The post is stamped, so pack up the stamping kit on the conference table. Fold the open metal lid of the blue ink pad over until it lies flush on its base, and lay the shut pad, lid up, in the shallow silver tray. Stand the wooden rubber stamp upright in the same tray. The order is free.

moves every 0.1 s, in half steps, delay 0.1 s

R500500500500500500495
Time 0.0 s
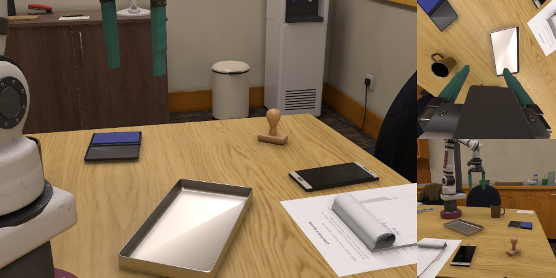C522 R473549438500600500583500443080

R495510511500506500500
R489524526500512500488
R479542543500522500500
R472556560500530500491
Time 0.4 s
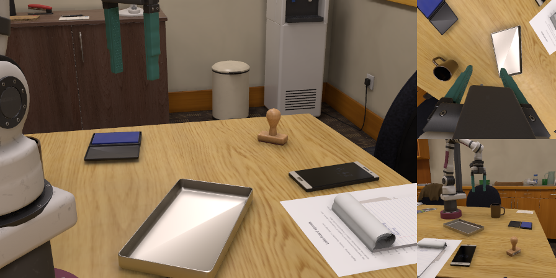C522 R471554443500600499577500436066

R467566571502534501500
R467568575502536501491
R467568575503536499500
R467570575504536500491
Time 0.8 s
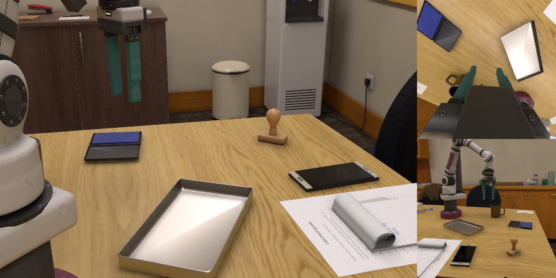C522 R463570460501600498556498417041

R465570574504538502500
R466568573504538502490
R469564567504536500500
R474560561504536500493
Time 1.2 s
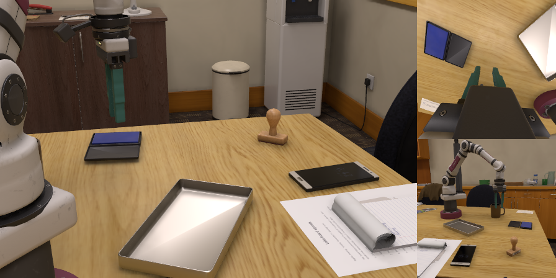C522 R457582472500600498535498406029

R476558555504536500500
R478560551504532502497
R481560544504524502500
R486556533502518501500
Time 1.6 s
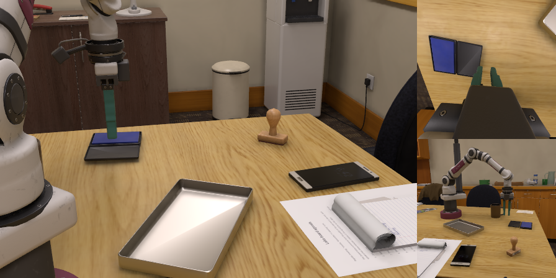C522 R452595483500600499513499401019

R491540520503512499500
R497518507
R499504502
R499500502502500501500
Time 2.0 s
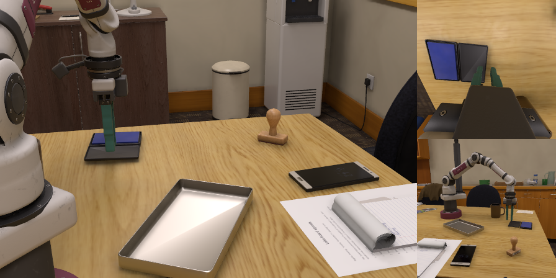C522 R451600485500600500508500400019

hold
R500510500
R498526499
R498532499
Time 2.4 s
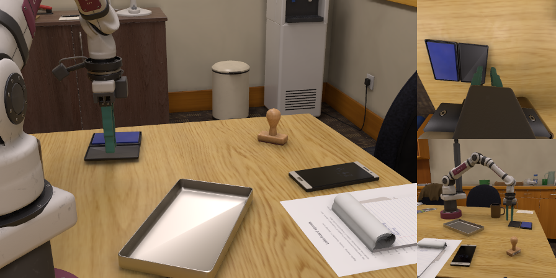C522 R451603485500600500508500400019

R497526501
R499514502
R500506500
hold
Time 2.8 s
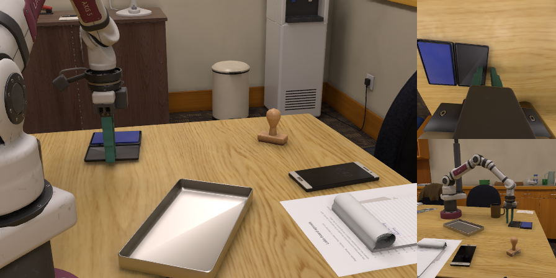C522 R451606485500600500508500400019

R500500500500500500482
hold
hold
hold
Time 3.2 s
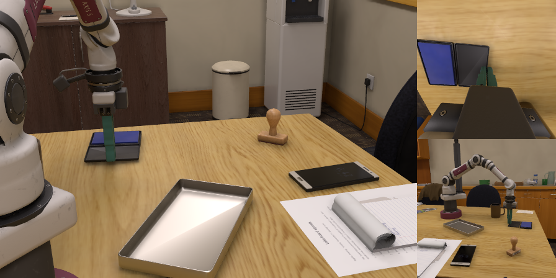C522 R451606485500600500508500400002

hold
R504496486496500500500
R512490468487500499500
R518486449481500498500
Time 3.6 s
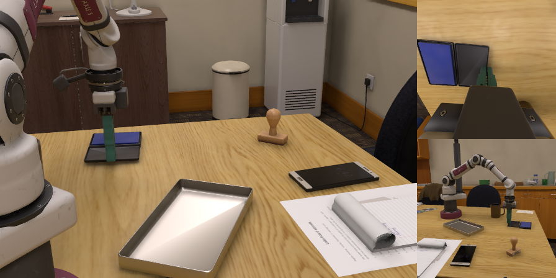C522 R452605482500600496508496400002

R521484437475502498500
R523482432472500499500
R523484432470500498500
R521486442475500498500
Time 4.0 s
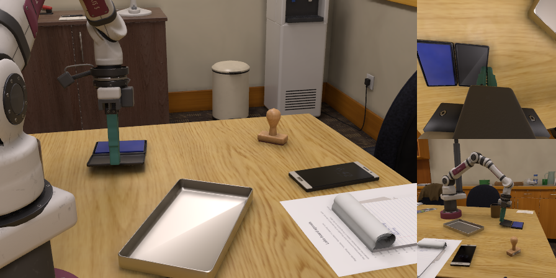C522 R456602469501598479508479403002

R515488454479500498500
R510492472487500499500
R504496486494500499500
hold
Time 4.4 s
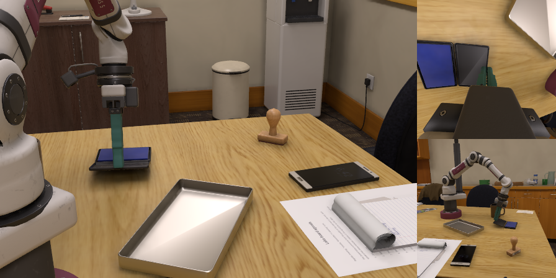C522 R459600462502595470507470405002

hold
R500500500500500500526
hold
hold
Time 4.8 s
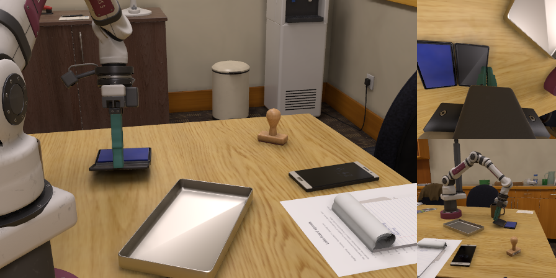C522 R459600462502595469507469405016

hold
R500502500500500500518
R502502501507500503500
R501502503519500511500
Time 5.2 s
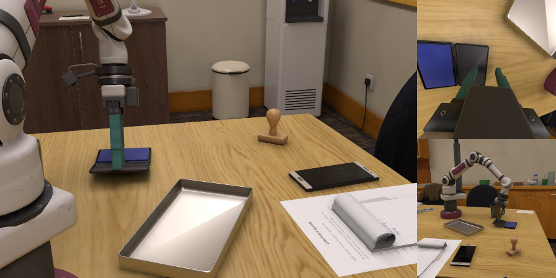C522 R459600462502596471508471405046

R498502504529500515500
R498502504532500516500
R499502506532500516500
R499502506530500515500
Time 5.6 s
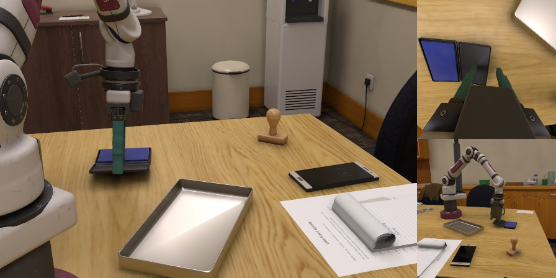C522 R458601463490599493510494401046

R499502508530500515500
R499504508530500515500
R500504509533500514500
R500504511533500514500
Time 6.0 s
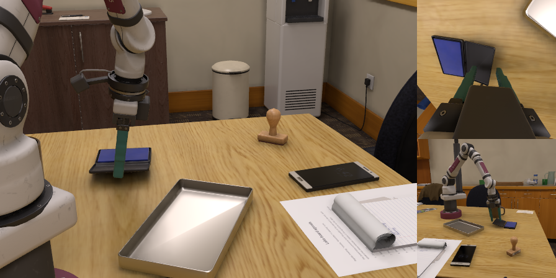C522 R458602465480597515510517402046

R499502513530500515500
R499502513530498515500
R501494513524500510500
R501478513513500506500
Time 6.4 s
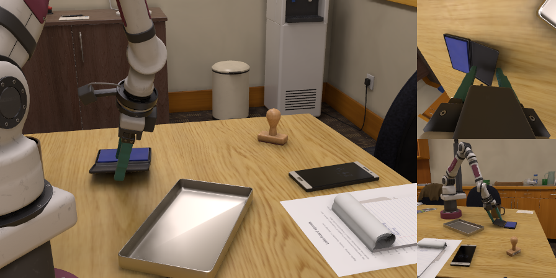C522 R458602467471589534507538408046

R500462515
R498454519
R497452527
R496454535
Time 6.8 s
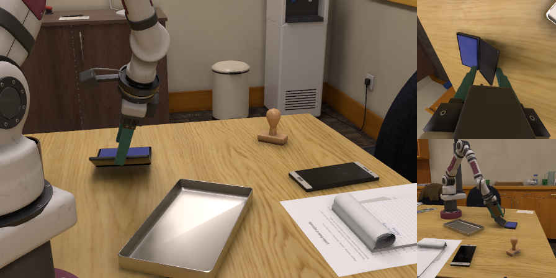C522 R458593471470588535507539408046

R496462544498500499500
R496472549495502496500
R496484550490502493500
R496496549487504490500
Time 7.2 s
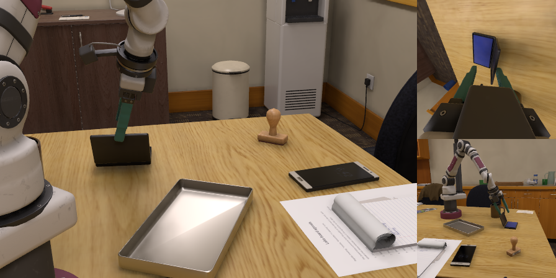C522 R457587481472591532507535407046

R496508549482504486500
R496518550476506481500
R497528547475506478500
R498536539475504478500
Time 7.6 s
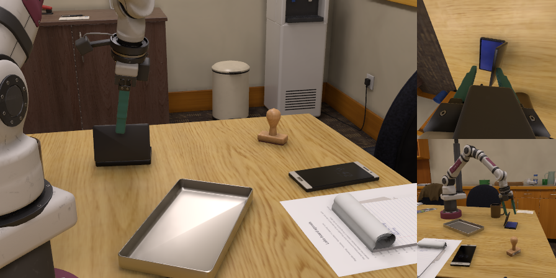C522 R456590491485598516507518402046

R498546530478502480500
R499552522482502481500
R500548515487500485500
R499536508492500492500
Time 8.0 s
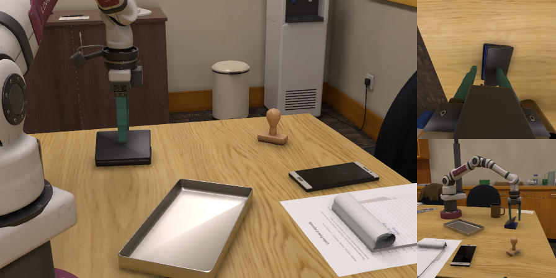C522 R456600496499600502508502400046

R500526504497500497500
R500520500
R499508497
R500494496500500500534
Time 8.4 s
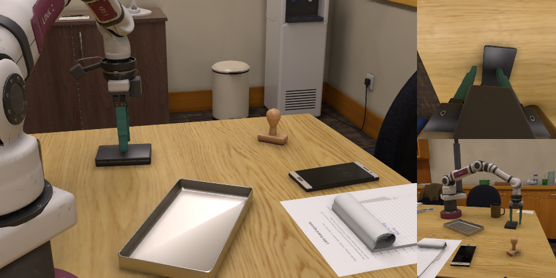C522 R456604496500600500508500400046

R501488487
R501488477
R502492470
R502492470
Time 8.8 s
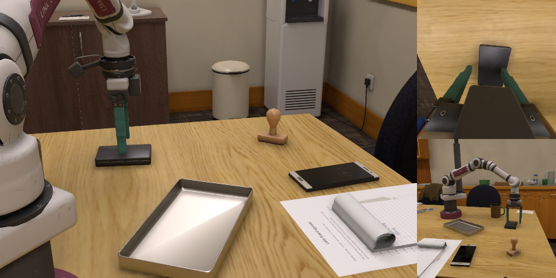C522 R456602492500600500507500400080

R502494479
hold
hold
R498502499
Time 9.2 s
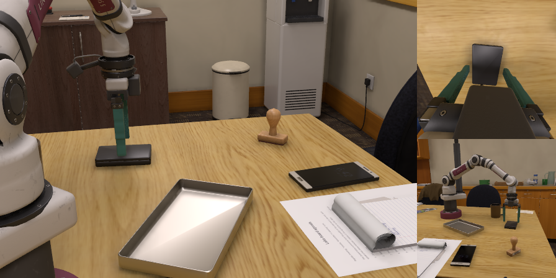C522 R457601490500600500507500400080

R500510500
R500520500
R500526500
R499526502
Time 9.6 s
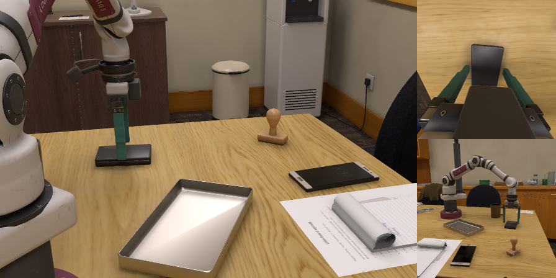C522 R457604489500600500507500400080

R499518502
R500512500
R500506500
R500502500
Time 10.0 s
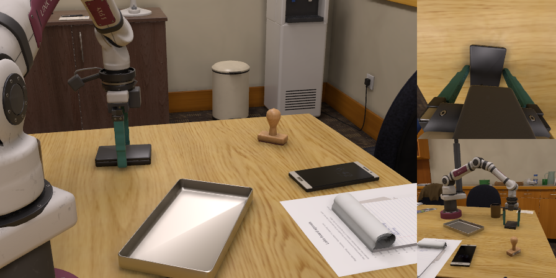C522 R456607490500600500507500400080

hold
R500500500500498500482
hold
hold
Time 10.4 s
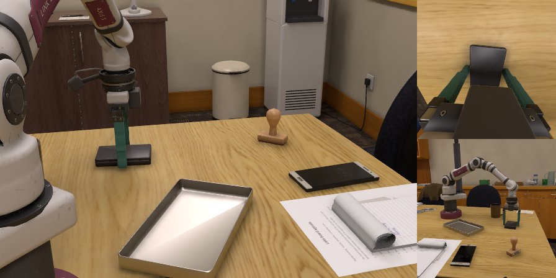C522 R456607490500600500508500400077

hold
hold
hold
hold
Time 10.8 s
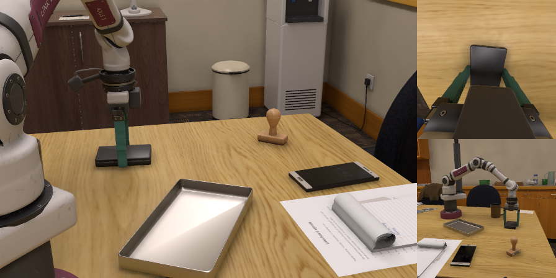C522 R456607490500600500508500400072

hold
R502474496500504500500
R507452488500506500500
R526446465500510500500
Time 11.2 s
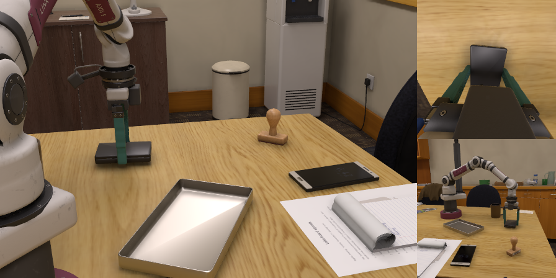C522 R457602489500600500506500400072

R543454440500512500500
R555468424497516501500
R558482416496518500500
R559492414496518498500
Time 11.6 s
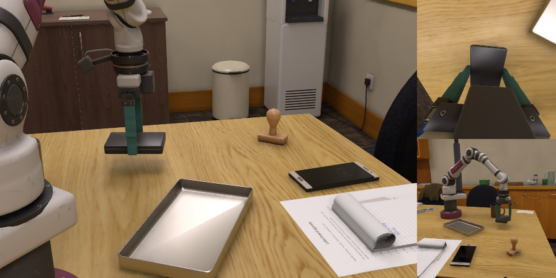C522 R468595474499600501495501400072

R562496413498516499500
R562500413498514499500
R562502413496514498500
R562502413496514498500
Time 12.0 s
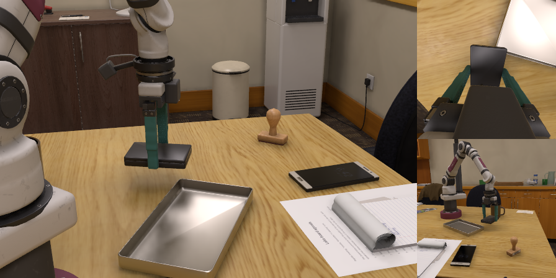C522 R480595457500600501484501401072

R562502413498516499500
R561506415498516499500
R557510420496516498500
R547514433496512498500
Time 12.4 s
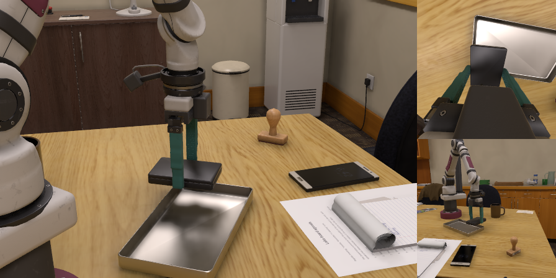C522 R493596439499600501473501404072

R534518452498508499500
R520514474
hold
R501500498
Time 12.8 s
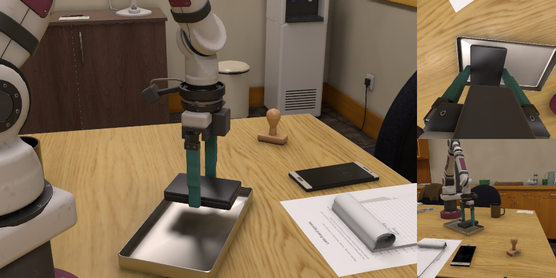C522 R498599433500600500470500405072

hold
R500502500
R500514500
R500524500
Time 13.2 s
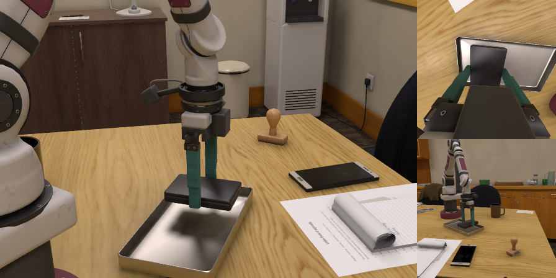C522 R498600433500600500470500405072

R500528500
R500526500
R500520500
R500512500
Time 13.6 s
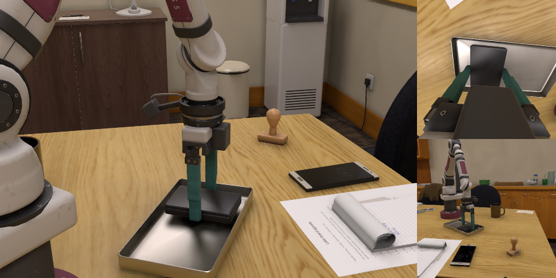C522 R498605433500600500470500405072

R500506500
R500504500500500500510
hold
hold
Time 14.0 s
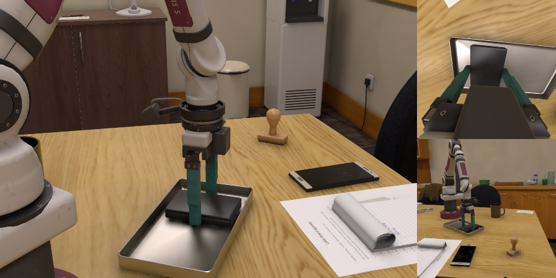C522 R498606433500600500470500405080

hold
hold
hold
R500472500499498497500
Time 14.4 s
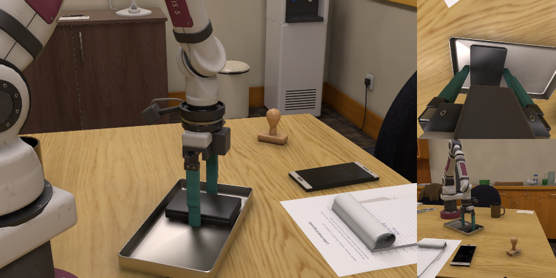C522 R498606433500600500470500405080

R504446506500496496497
R514436528501490487500
R527442553501484478495
R532456566501478472500
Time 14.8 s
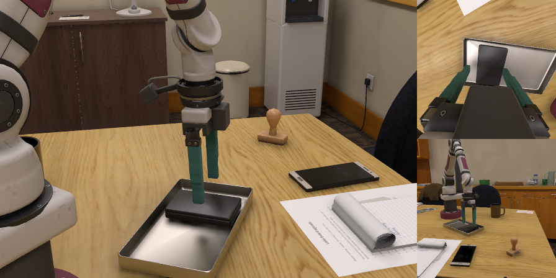C522 R501595439509600501477503403074

R531474568503476469497
R534484573503478469500
R537488581503478469497
R542490590503476469500
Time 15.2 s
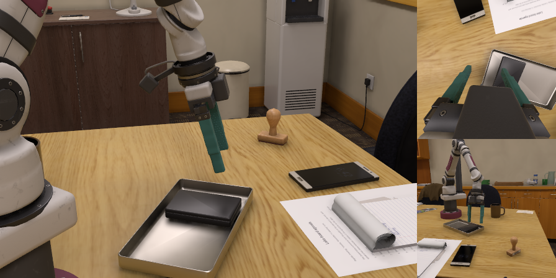C522 R508590454530595505494507400068

R543492597503476469497
R544492600504476467500
R543490602505476467497
R541490601505476467500
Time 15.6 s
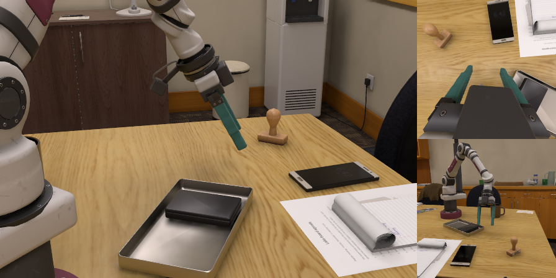C522 R516589475549586513513508401062

R542492599504476467500
R538492593504474467500
R535492585505474469495
R531494579505476469500
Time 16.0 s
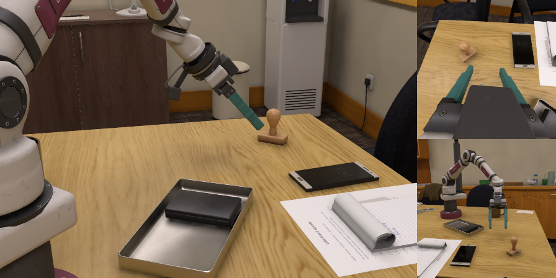C522 R524587494563574524531504405057

R528498571504478471500
R526506561503482477500
R521510553502488486500
R512510533
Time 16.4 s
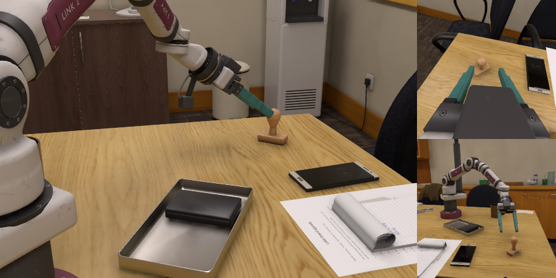C522 R529588507571563533542500409057

R505504513
hold
hold
R511512505
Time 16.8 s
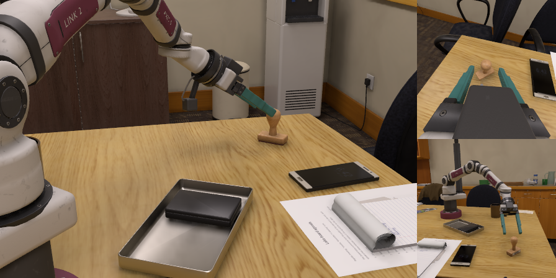C522 R530588509571562534543500410057

R522522510
R529526513
R530526515501500498489
R525522513
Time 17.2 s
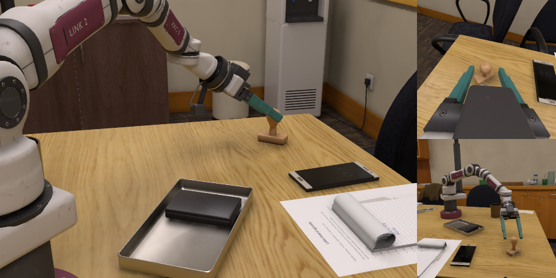C522 R535593511571562533543499410057

R518516508
R511508505
hold
hold
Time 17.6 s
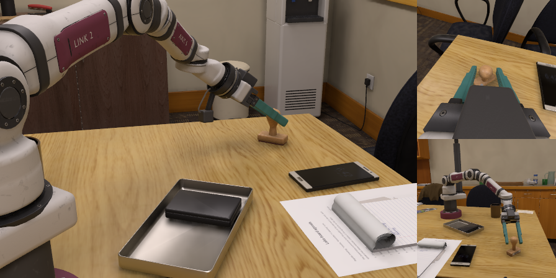C522 R538595512571562534543499410046

R500500500502500501474
hold
hold
hold
